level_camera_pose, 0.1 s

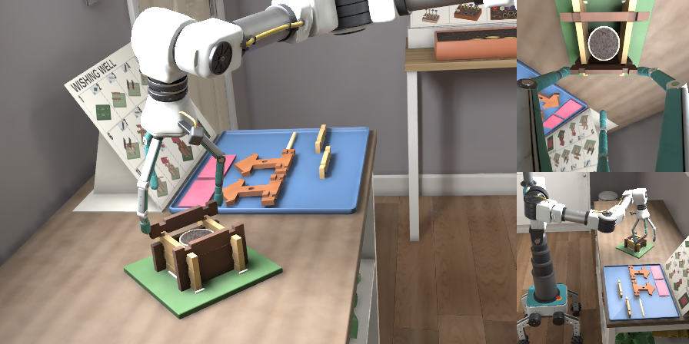R -190 481 1067, -13 97 21, -99 -11 -9, 129, tips 0 -74 199, 65 40 199, -53 31 201. Base. Camera 1383, -4 38 92, 100 10 0
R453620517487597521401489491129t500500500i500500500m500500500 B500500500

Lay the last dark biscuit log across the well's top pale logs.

R452622517487597520401489491114t500509501i489486501
